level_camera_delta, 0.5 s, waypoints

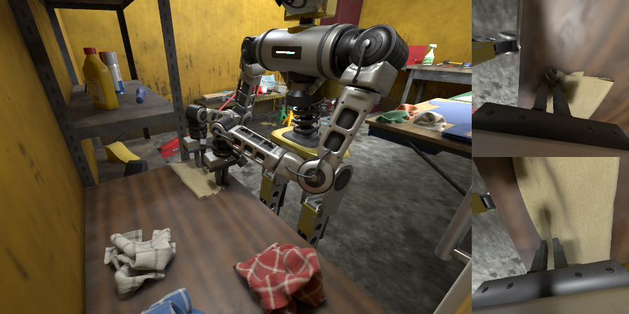R -149 436 783, -2 100 5, -84 1 -54, 12. L -60 435 657, -9 98 15, -84 0 -55, 12. Base. Camera 1269, -1 46 89, 100 2 0

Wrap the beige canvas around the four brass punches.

R495502498499500500491 L496503497501501498491 B500500500
